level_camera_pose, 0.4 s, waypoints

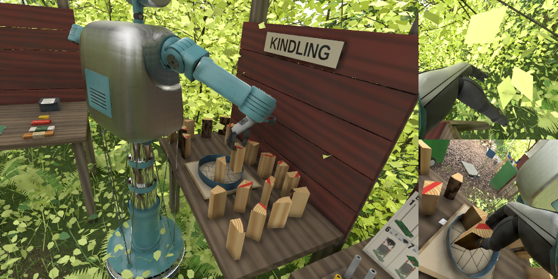R 170 495 909, 0 100 0, -94 0 -33, 27, tips 15 23 125, 21 66 126, 4 65 125. L -428 453 1564, 0 100 0, -21 0 -98, 96, tips 15 12 123, 21 -106 124, 4 -106 125. Base. Camera 1487, 4 46 89, 100 -8 0
R543624477500600500406500467027t500500500i500500500m500500500 L393613641500600500479500402096t500500500i500500500m500500500 B500500500

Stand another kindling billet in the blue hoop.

R542629477501600500406501466012t501519496i500488497m500493498
